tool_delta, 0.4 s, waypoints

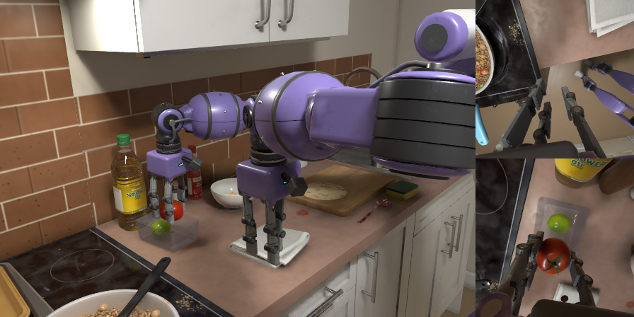R -190 463 1028, -4 100 3, 61 0 79, 55. L 46 396 706, 0 100 0, 71 0 70, 30. Camera 562, -1 30 95, 100 4 0

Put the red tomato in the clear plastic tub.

R493501548501500498498 L500500500
